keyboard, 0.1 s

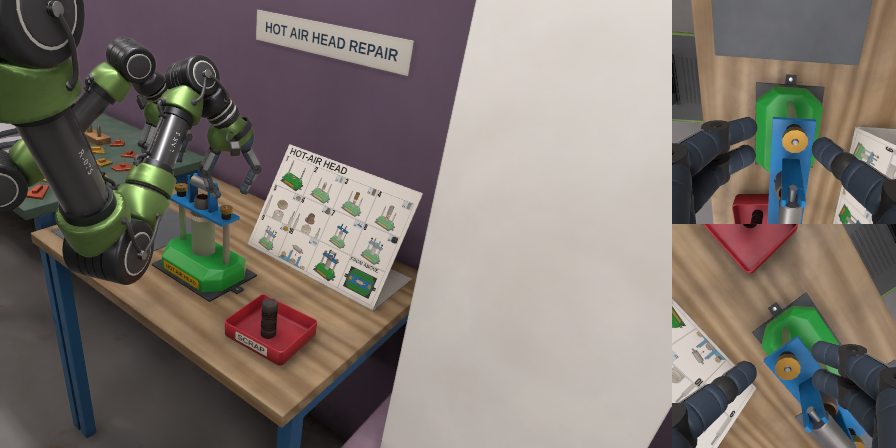R -175 444 968, 0 100 0, -93 0 -37, 40, tips 0 -29 145, 12 28 147, -12 28 147. L -341 443 1093, 0 100 0, 62 0 78, 41, tips 0 30 145, 12 -28 147, -12 -28 147. Base. Camera 706, 5 46 89, 99 -10 0

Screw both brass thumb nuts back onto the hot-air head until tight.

R> d6 r4 s16 q3 L> a17 r5 q3 x1
